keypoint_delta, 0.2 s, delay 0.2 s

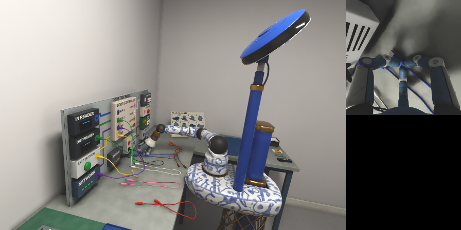R -188 658 1324, -52 85 -4, 85 52 5, 10, tips 0 -17 131, 11 5 132, -9 5 133. Base. Camera 663, 2 24 97, 100 -8 0

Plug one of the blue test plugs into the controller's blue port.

R499486500508506499492495498t500504499i493498496m506496495 B500500500
